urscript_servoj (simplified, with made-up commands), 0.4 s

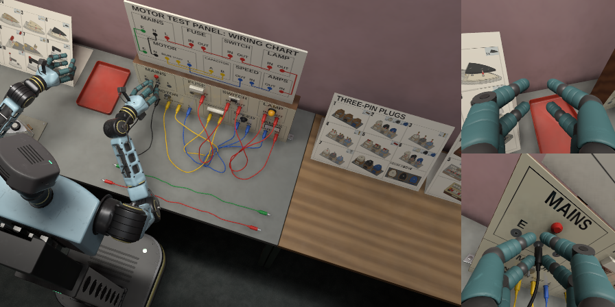R joints 17 -2 -35 109 -43 -66 96, 594 -72 192, 96 -14 -23, 2 -81 59, 4, tips 18 -10 131, 19 10 131, -19 11 131, -19 -11 132. L joints 7 41 -5 124 30 -48 107, 581 245 210, 92 -24 -29, -26 -97 0, 22, tips 19 19 131, 19 -19 131, -19 -19 131, -19 20 131. Torso joints 663. Base. Camera -168 -596 1682, 38 10 -92, 32 -95 2
right: servoj([0.2955, -0.0378, -0.6140, 1.9037, -0.7551, -1.1485, 1.6703])
right: rq_move(247)
right: set_thumb([0.018, -0.010, 0.131])
right: set_index([0.019, 0.010, 0.131])
right: set_middle([-0.019, 0.011, 0.131])
right: set_ring([-0.019, -0.011, 0.132])
left: servoj([0.1255, 0.7127, -0.0927, 2.1698, 0.5196, -0.8303, 1.8647])
left: rq_move(204)
left: set_thumb([0.019, 0.019, 0.131])
left: set_index([0.019, -0.019, 0.131])
left: set_middle([-0.019, -0.019, 0.131])
left: set_ring([-0.019, 0.020, 0.131])
set_torso([0.663])
set_base([0.000, 0.000, 0.0000])

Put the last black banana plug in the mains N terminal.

right: servoj([0.3272, -0.0451, -0.5959, 1.8543, -0.7393, -1.1231, 1.6737])
right: set_thumb([0.018, -0.009, 0.131])
right: set_middle([-0.019, -0.016, 0.116])
right: set_ring([-0.019, 0.017, 0.116])
left: servoj([0.1310, 0.7115, -0.0973, 2.1625, 0.5204, -0.8293, 1.8628])
left: rq_move(203)
left: set_thumb([0.019, 0.019, 0.132])
left: set_middle([-0.019, -0.019, 0.132])
left: set_ring([-0.019, 0.019, 0.131])
set_base([0.000, 0.000, -0.0003])
